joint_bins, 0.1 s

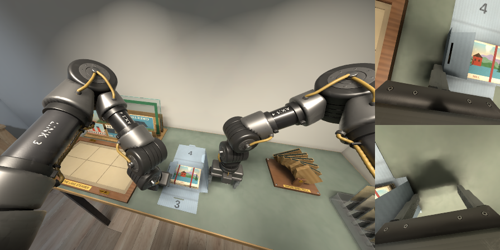R joints 109 11 -122 120 -56 3 20, 424 -111 21, 0 1 -100, -11 -99 -1, 94. L joints 109 9 -129 141 -64 -35 29, 414 150 17, 41 -5 -91, -12 -99 0, 0. Torso joints 660. Base. Camera 135 8 549, 79 8 -61, 11 -99 0

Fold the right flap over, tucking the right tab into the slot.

127 133 130 130 132 126 125 220 128 128 128 128 128 128 128 0 128 128 128 128
